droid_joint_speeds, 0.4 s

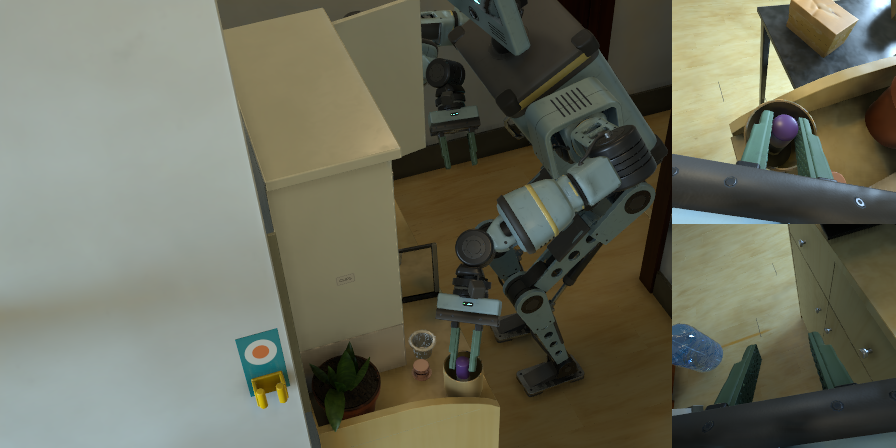R joints 129 12 -83 130 -114 54 48, 308 150 91, 11 75 -65, 99 -15 0, 50. L joints 18 123 -7 95 -113 53 89, 516 696 97, 38 66 -65, 86 -51 -1, 24. Torso joints 336. Camera 874 1626 1364, -13 -73 -67, -96 26 -10

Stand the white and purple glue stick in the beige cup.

[0.00, 0.00, 0.00, -0.01, 0.00, 0.00, -0.01, 0.54, -0.02, -0.02, 0.00, 0.00, -0.03, -0.01, 0.03, 0.81, 0.000]
